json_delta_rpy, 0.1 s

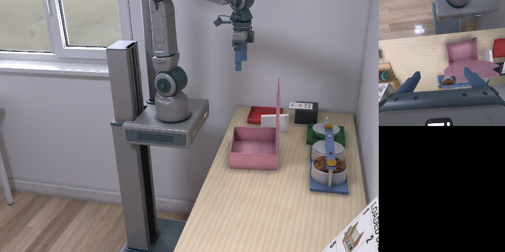R 378 -118 479, 0 0 -100, 0 100 0, 110. Base. Camera 634 -1629 958, -27 86 -43, 96 27 -5

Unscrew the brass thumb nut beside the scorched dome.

{"arm": {"position": {"x": 1.3, "y": 0.1, "z": -1.1}, "rotation": {"roll": 0.0, "pitch": 0.0, "yaw": -0.5}, "grip": 0.64}}
